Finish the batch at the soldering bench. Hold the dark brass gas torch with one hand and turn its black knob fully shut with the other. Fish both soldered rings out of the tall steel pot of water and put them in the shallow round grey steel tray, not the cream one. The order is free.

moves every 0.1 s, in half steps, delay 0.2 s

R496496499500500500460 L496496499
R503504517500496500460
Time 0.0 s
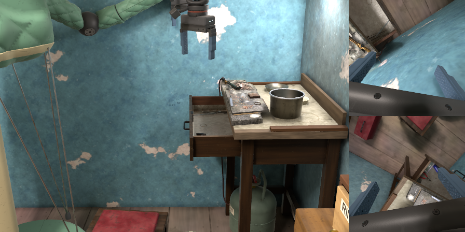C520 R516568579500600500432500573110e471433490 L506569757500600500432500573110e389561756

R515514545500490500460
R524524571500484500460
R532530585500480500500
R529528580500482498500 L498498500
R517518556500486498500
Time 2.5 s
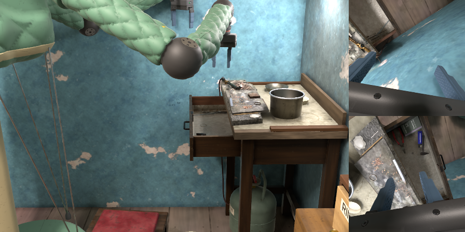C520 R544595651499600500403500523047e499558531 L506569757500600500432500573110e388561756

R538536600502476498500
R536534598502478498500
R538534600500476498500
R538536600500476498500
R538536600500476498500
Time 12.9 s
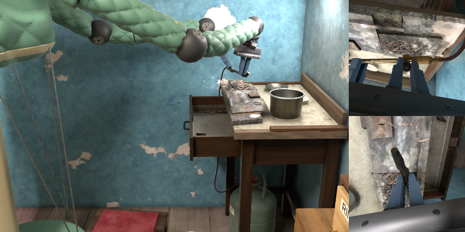C520 R572616699479598495405478476009e507561599 L562614728550585484521506598014e406567729

L496494497528550491500
L496494497526546492500
L496494497521538494500
L497494495513526496500
L497494495509518497500
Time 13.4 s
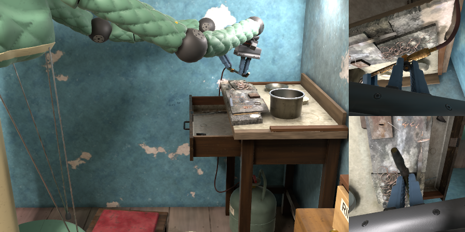C520 R572616699479598495405478476009e507561599 L562614728550585484552485584014e406565731

L497494495504512499500
L497496495504512499500
L495496495504510499500
L494496497504510499500
L494496497502508498500
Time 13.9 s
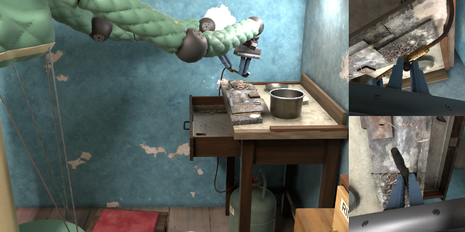C520 R572616699479598495405478476009e507561598 L562614728550585484562478576014e406564732

hold
hold
L494496499500500500500
hold
hold
hold
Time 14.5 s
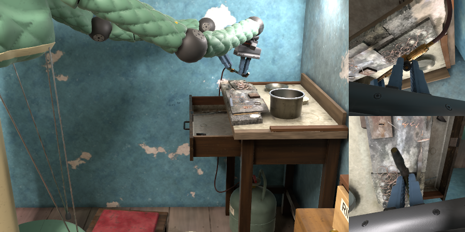C520 R572616699479598495405478476009e507561599 L562614728550585485563476574014e406564733

L494496499500500500500
hold
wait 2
L496494499500502500516
hold
hold
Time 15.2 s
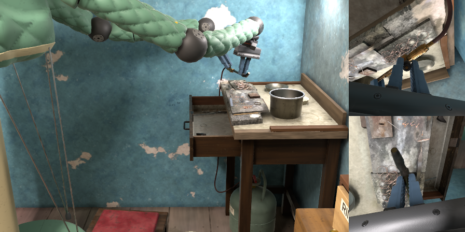C520 R572616699479598495406478476009e507561599 L561614728551585485563476574014e405564733

L496496499500500500500
hold
R490502510503500492500 L492486501500502500500
R481514525505500483500 L484470501500504500500
R476528534506500475500 L468456507502502502500
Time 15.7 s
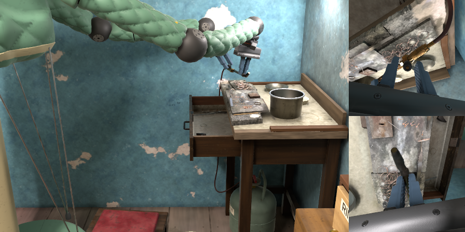C520 R572616699479598495405479476009e507561599 L561614728550585484563476574030e405564733

R475536538507500471500 L456452511503496505500
R478544533506500475500 L449454514505494505500
R484548524 L454462510505494507500
R490548510503500496500 L468476507503494507500
R495540503502498500510 L486488502
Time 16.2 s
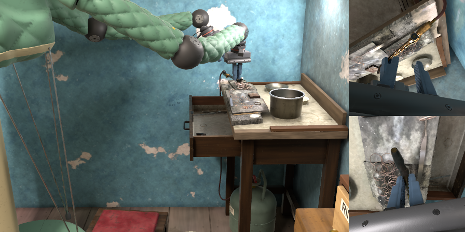C520 R567626708500600499403500476009e504567597 L552604730548587488563476574030e399566740

R498524500 L494496499500500500500
R498508500500500500500
hold
hold
R496496499
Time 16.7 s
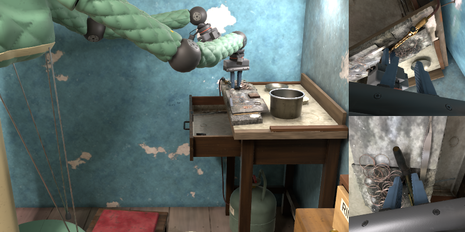C520 R567634709500600500403500475019e502570599 L550602730547588489562476575030e397566743

hold
hold
hold
hold
hold
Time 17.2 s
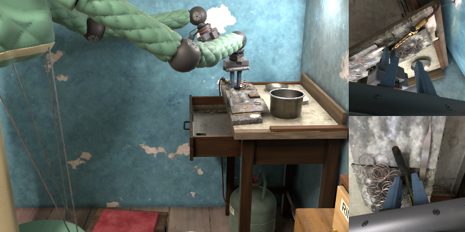C520 R566634709500600500403500475019e502570599 L550602730547588489562476575030e397566743

hold
R499468496
R504442487502498498500
R518420465502494498500
R528422442500490500520
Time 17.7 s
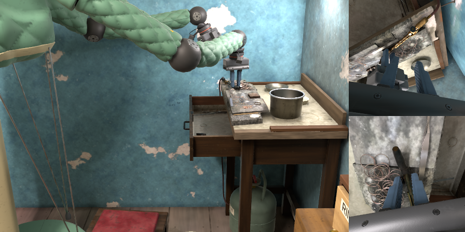C520 R567631708500600500403500475019e502570598 L550602730547588489562476575030e397566743

R539422430500486502500
R542434422500486502500
R547454415500484500500
R548474409500480500500
R553486404500480500500
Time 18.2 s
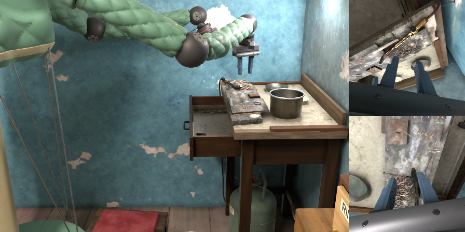C520 R576613692500600500406500465039e508563585 L550602730547588489562476575030e397566743

R551492405500482500500
R554496402500480500500e511474459
R551498403500480500500
R551496403500482500500
R551496405500482500500
